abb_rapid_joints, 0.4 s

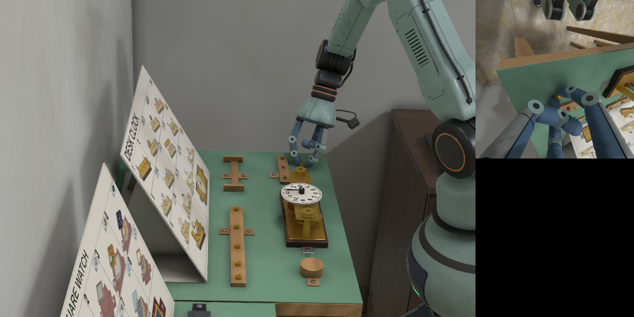R joints 60 26 117 42 54 -151, 250 -284 813, 24 38 -89, 47 76 45, 23, tips 0 28 102, 12 7 148, -13 8 148. Torso joints 166. Base. Camera 470 1387 1687, -3 -89 -46, -100 2 4
MoveAbsJ [60.0,25.8,116.7,41.7,54.2,-150.6], vmax, fine, tool0;
g_MoveTo 22.6;
Set_thumb [0.0,28.5,101.6];
Set_index [12.5,7.4,147.7];
Set_middle [-12.9,7.7,148.1];
Set_torso [166.0];
Set_base [0.0,0.0,0.0];

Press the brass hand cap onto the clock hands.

g_MoveTo 6.0;
Set_thumb [0.0,28.4,102.8];
Set_index [8.6,5.1,147.5];
Set_middle [-8.0,4.0,147.0];
Set_base [0.1,0.1,0.0];
